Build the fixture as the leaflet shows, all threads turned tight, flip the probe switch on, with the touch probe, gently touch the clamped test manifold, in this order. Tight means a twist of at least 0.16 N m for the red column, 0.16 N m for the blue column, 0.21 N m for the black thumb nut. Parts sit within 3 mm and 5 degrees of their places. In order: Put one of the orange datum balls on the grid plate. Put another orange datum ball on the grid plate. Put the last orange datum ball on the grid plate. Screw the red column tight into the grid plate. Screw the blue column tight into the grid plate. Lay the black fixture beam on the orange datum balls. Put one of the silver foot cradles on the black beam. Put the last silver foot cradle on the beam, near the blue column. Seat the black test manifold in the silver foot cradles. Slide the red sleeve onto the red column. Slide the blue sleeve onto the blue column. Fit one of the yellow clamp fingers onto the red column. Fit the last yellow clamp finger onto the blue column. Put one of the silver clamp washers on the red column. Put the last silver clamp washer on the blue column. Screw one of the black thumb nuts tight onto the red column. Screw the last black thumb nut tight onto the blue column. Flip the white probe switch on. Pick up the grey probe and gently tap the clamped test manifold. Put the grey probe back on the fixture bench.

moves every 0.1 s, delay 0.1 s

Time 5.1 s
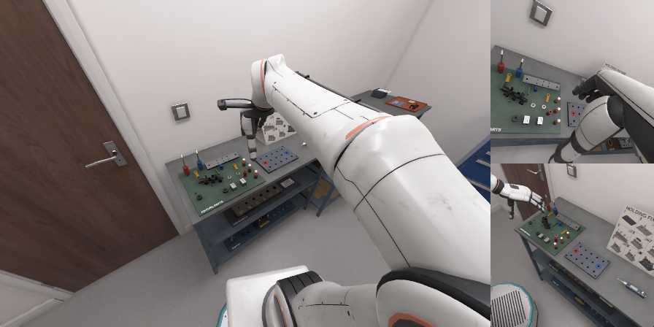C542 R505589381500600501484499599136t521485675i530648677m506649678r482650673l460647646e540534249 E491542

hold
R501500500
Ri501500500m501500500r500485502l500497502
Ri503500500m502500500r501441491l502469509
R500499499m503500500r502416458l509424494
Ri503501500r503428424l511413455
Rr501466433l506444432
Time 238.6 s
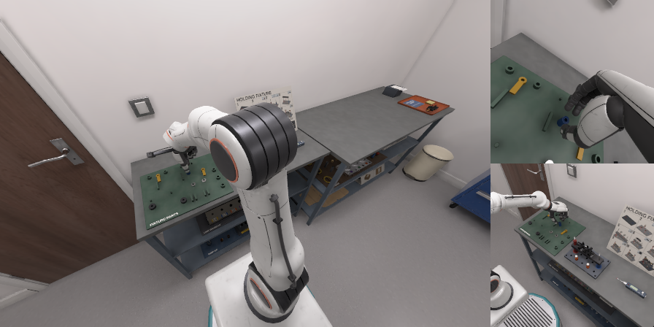C545 R426647395500600500459501591030t521541677i533592678m509593678r486557593l470556584e504536296 E472545

R501511499
R501503499
hold
Rt500502500i500496500m500497500
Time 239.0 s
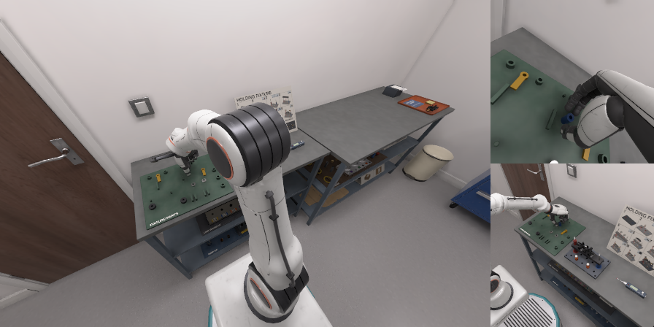C545 R426652395500600500459500591030t521541677i533592678m509593678r486557593l470556584e503537298 E472545

Rt500505500i500494500m500494500
Ri500493500
Rt500504500i500493499m500494499
Rt500504500i500493500m500494500
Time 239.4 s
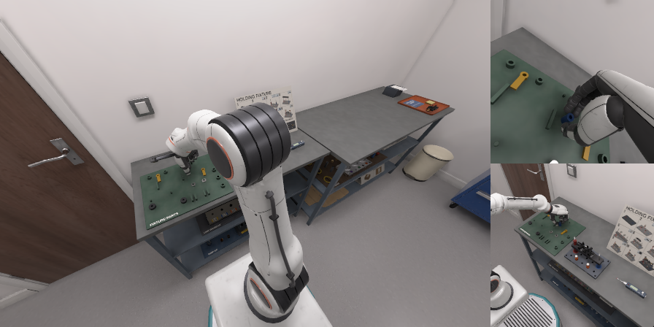C545 R426652395500600500459500591019t522546677i533585678m509586678r486557593l470556584e503537298 E472545

Rt500504500i500494500m500495500
Rt500504500i500495500m500495500
Rt500501499i500498499m500499499
Rt500507498i499496498m500497498r500500499l501500499
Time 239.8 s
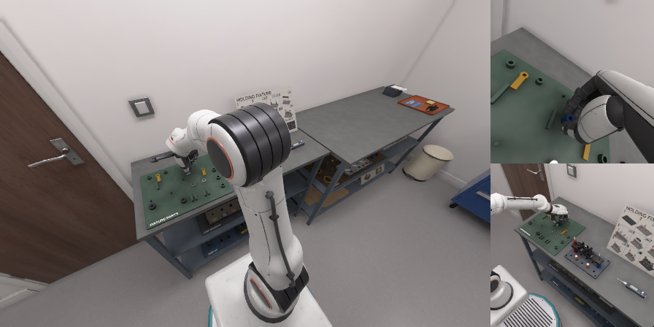C545 R426651395500600500459500591013t522548677i534581679m509582678r486557593l470556584e503537298 E472545

Rt501513496i499494497m500495497r500500496l501500496
Rt501516495i498493497m500494497
Rr500500496l501501496
Ri498492498m499493497r499500496l501501496
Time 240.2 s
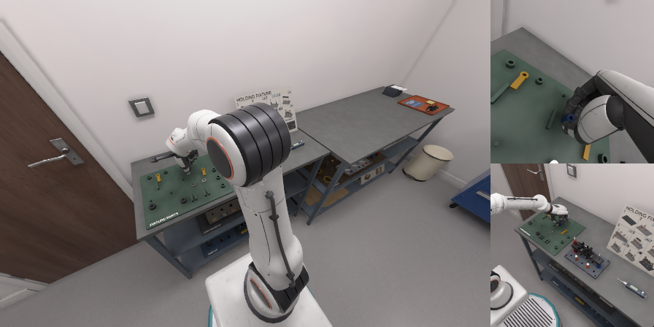C545 R426652395500600500459500591010t521550676i534580678m509582677r486557589l470556580e503537298 E472545

Rt501508498i499494499m499495499r499500496
Rm499495498r500501496l500501497
R501497500i499494498m500495498r500501496l500501497
R501485500t501509498r500501496l500501497
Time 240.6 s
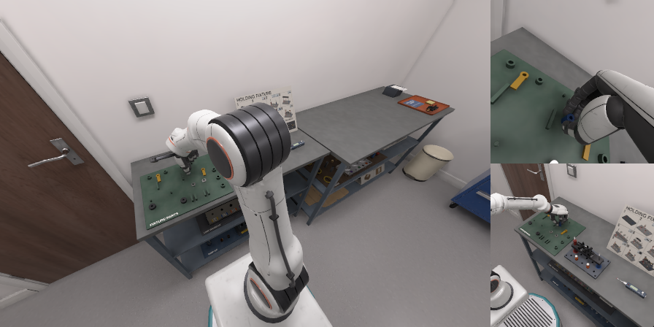C545 R427652395500600500459500591010t521549676i534580679m508581678r486558585l470557577e503537298 E472545

R502472500
R505461501500501500500t502511497r499501497l500501497
R511457502500502500500t502510497r499502498
R523461506500504500500t502511497i499494498
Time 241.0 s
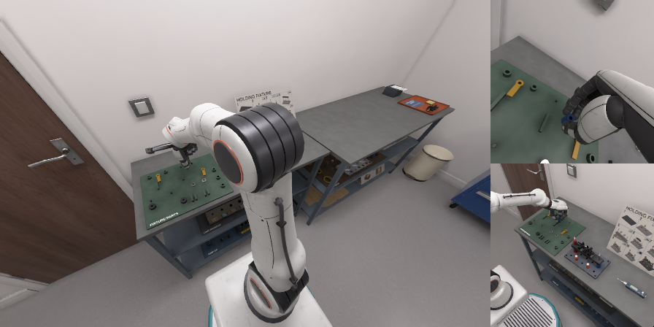C545 R429637396500600500460500592010t522549676i534580678m509581678r486559581l469559573e508534293 E472545

R535467509500506500500t501513496i498493497m500494497r500502499
R544478512500508500500t501514496i498492497r500502499
R550486513500510499500
R552490514500510499500
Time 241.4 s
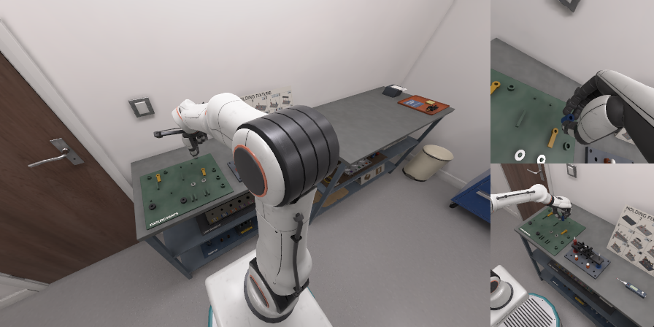C545 R443627400499600501469499595010t522549676i534580678m509581677r486561580l469559572e513533288 E472545

R552490513500510499500
R553491513500510498500
R552491514500510498500
R552491514500510499500
